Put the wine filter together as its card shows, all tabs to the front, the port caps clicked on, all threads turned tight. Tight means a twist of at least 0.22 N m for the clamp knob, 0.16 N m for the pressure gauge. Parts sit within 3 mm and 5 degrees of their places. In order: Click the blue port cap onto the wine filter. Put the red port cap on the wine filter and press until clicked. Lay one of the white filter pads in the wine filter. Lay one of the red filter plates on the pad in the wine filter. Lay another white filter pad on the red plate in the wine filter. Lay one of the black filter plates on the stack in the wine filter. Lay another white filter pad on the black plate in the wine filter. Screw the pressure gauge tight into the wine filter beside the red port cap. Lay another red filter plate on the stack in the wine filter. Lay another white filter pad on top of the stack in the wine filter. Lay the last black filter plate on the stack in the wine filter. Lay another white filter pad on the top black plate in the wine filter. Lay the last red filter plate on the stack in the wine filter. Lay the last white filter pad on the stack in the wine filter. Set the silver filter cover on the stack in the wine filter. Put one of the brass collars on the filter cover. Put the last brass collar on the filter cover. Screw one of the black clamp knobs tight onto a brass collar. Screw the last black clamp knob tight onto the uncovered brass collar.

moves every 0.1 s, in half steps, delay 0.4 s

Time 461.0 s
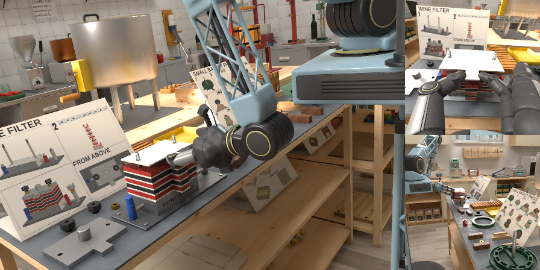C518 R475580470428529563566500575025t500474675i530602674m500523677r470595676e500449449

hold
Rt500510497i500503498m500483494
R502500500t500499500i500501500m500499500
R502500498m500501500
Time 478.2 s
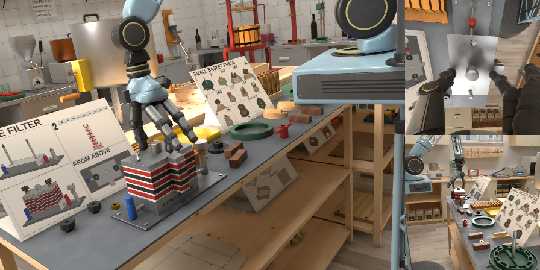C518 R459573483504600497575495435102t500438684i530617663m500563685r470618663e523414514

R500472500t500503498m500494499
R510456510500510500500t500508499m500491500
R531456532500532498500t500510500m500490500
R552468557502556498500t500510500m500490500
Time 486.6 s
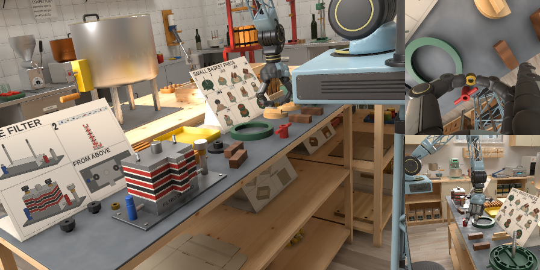C518 R567592610502600500599498513017t500475657i530607671m500516660r470606672e537425559

R402472404500454500500e486470404
R405472401500454500500e486470400
R407472401498456500500e492474403
R413474400498456500500e499476408
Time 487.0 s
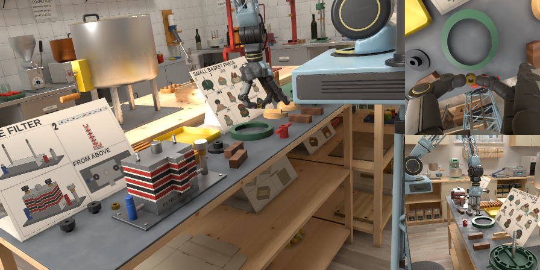C518 R546586592502600501590498544017t500475657i530607671m500516660r470606672e533415541

R417474401498458502500e505478409
R419472399500458502500e509478412
R419472399500458500500
R420472395500456500500
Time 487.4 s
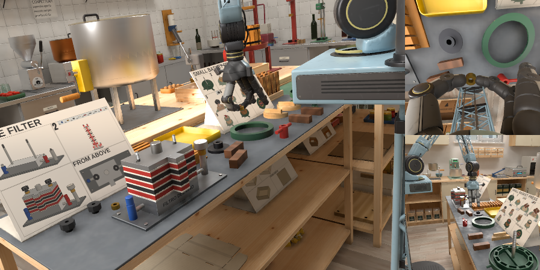C518 R526581572502600502571498570017t500475657i530607671m500516660r470606672e531409520

R421474391498456500500
R421472389498456500500
R424472388500456500500
R424472386500456500500
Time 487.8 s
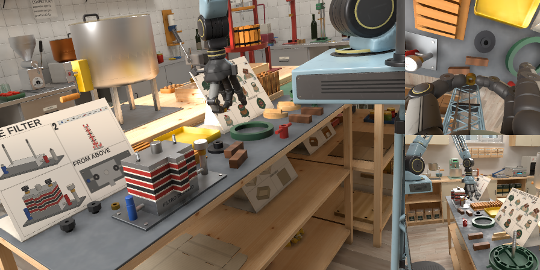C518 R509575551501600503547497588017t500475657i530607671m500516660r470606672e532405501

R426472386500456500500
R427472391500456500500
R429474393498456500500
R439486405498462500500e504506460
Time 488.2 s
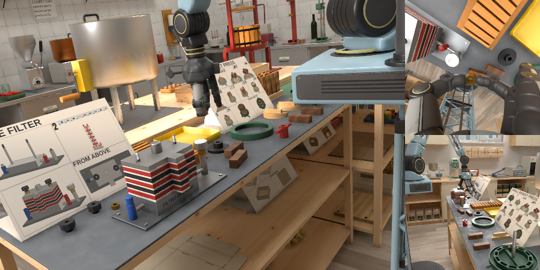C518 R495570531501600503521497598017t500475657i530607671m500516660r470606672e535402484

R451502426500472502500e492514466
R470518454500482502500
R488524479
R496520497
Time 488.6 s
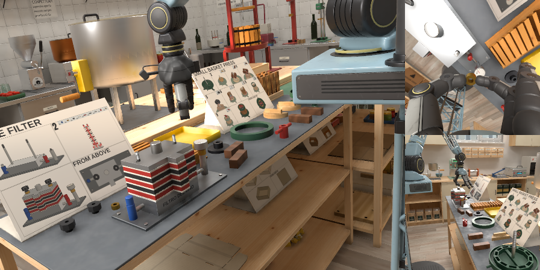C518 R478564506500600503485497599017t500475657i530607671m500516660r470606672e539402472

R500510502
hold
hold
hold
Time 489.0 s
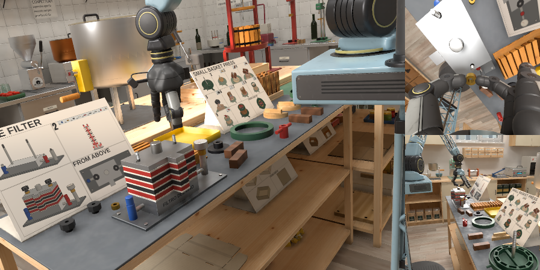C518 R472568497500600504475496597017t500475657i530607671m500516660r470606672e536405467

hold
hold
R495510503496500499500
R491520504494500497500
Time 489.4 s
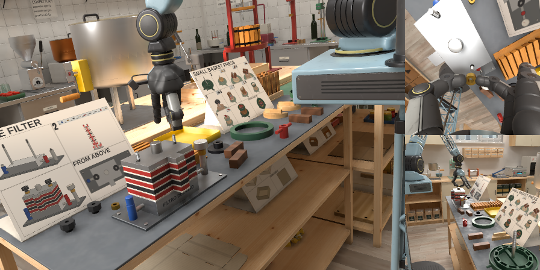C518 R472568497499600503475497597017t500475657i530607671m500516660r470606672e535405467

R491524506
R496518501
R500508500
R500502502498500502500
Rt500505499m500491495
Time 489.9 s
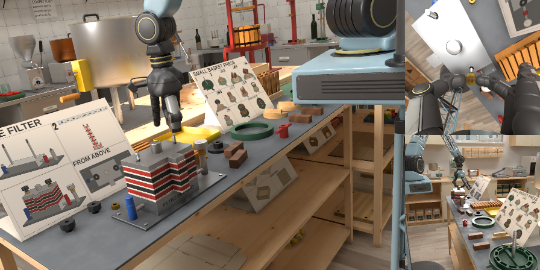C518 R471571498501600501475499597017t500475657i530607671m500516660r470606672e533406469

hold
hold
R500504498
R500508498
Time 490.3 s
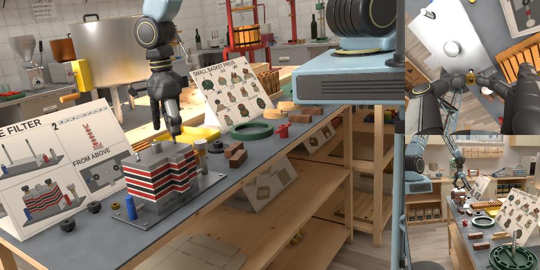C518 R470573498500600500475500597017t500475657i530607671m500516660r470606672e530408470

R500510500
R500510500
R500512500
R500512500
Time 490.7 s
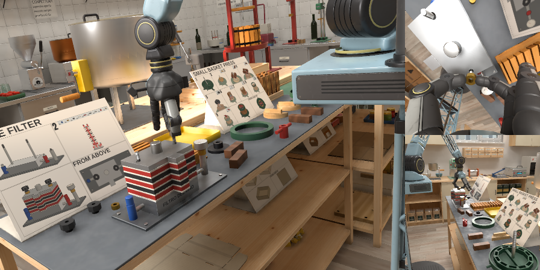C518 R470573498500600500475500597017t500475658i530607671m500515660r470606672e530408471

R500512500
R500510500
R500510500
R500510500
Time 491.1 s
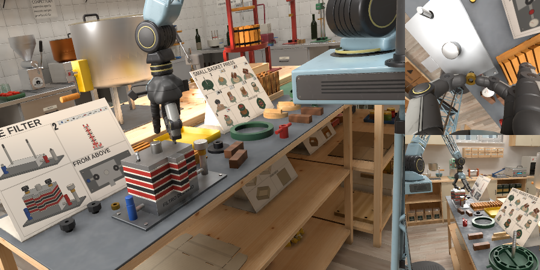C518 R470576498500600500475500597017t500475658i530607671m500515660r470606672e528409471

R500512500
R502512500
R502510502
R502508502
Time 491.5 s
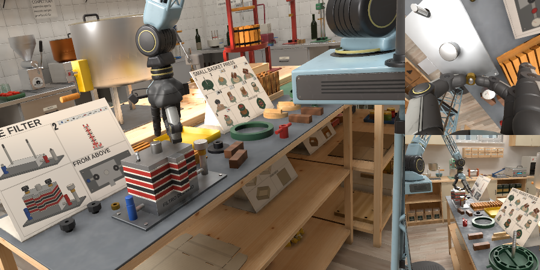C518 R470578498500600500475500597017t500475658i530607671m500515660r470606672e526411471

R500500500
R500498500
hold
hold
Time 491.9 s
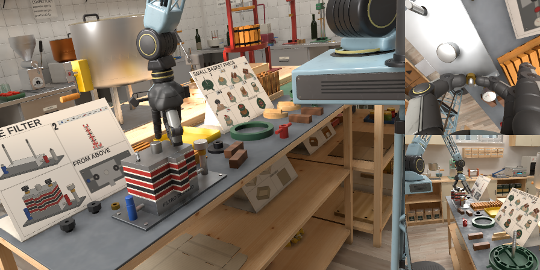C518 R470580498500600500475500597017t500475658i530607671m500516659r470606672e525412471

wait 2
Rt500504499m500493497
R500498502t500501499m500497499r500501500
Rt500499500i500501500m500500501
R500496500m500501500
Rt500499500r500500501
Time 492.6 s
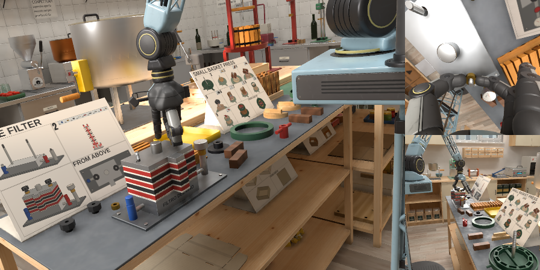C518 R470580498500600500475500597017t500475658i530607671m500515659r470606672e525412471

R502492500m500501499
R502478500t500497500i500499501m500502499
R498460500500502498500t500494499i500505497m500508499r500505497
R481442492500508498500t500491500i500510492m500512500r500508495
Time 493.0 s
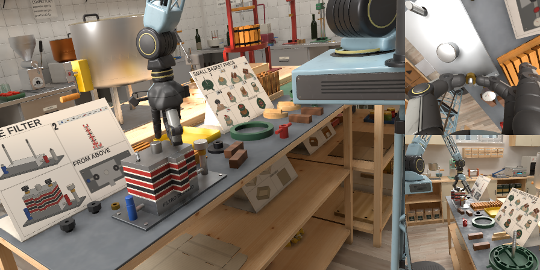C518 R470579498500600500475500597019t500474658i530607671m500516661r470606672e525411471

R458438486501518496500t500490501i500508494m500514500r500514490
R424450473501534494500t500492503m500511501r500510493
R395470464503548493500t500496501i500512490r500508493
R378488458504556491500t500499499r500507494
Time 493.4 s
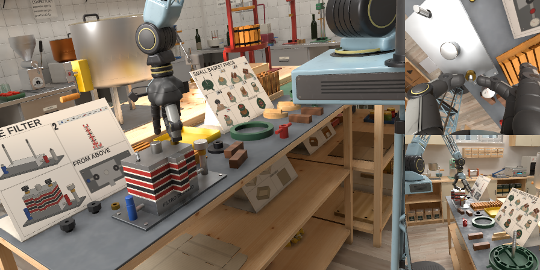C518 R470576498500600500475500597022t500473658i530608670m500518660r470605672e528409471

R376502458504558491500r500505496
R381524461503554493500t500501499i500505496r500509492
R395550466503548494500i500505496r500505496
R426586474503534496500e427602468
